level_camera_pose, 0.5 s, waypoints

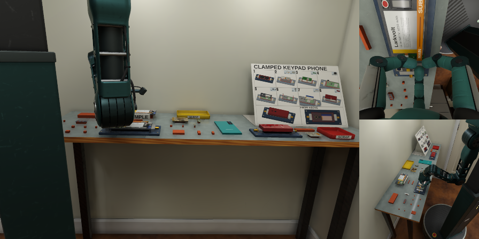R -221 252 822, 0 100 0, -48 0 -88, 5, tips 0 -14 137, 13 8 137, -4 2 131. Base. Camera 296, 1 28 96, 100 -3 0
R445563455500600500452500412005t500500500i500500500m500500500 B500500500

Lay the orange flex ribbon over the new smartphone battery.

R444567456500600500453500412000t500508495i490494493
